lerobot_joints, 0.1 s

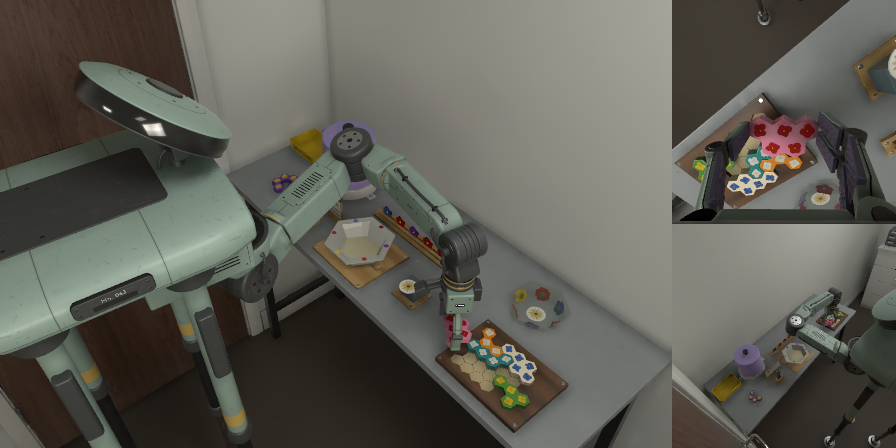R joints -23 103 84 115 -105 -90 -63, 576 -257 72, 0 0 -100, 51 86 0, 82. Torso joints 607. Base. Camera -10 -869 1131, 34 65 -67, 86 -50 -5
{"j1.pos": -23.1, "j2.pos": 103.2, "j3.pos": 84.1, "j4.pos": 115.5, "j5.pos": -104.5, "j6.pos": -89.5, "j7.pos": -62.5, "grip.pos": 68, "t1.pos": 607.4, "forward.pos": 0.0, "left.pos": 0.0, "turn_left.pos": 0.0}

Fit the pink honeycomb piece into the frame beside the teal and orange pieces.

{"j1.pos": -20.5, "j2.pos": 103.8, "j3.pos": 85.0, "j4.pos": 114.1, "j5.pos": -104.6, "j6.pos": -88.4, "j7.pos": -72.0, "grip.pos": 58, "t1.pos": 608.3, "forward.pos": -0.1, "left.pos": -0.1, "turn_left.pos": 0.0}
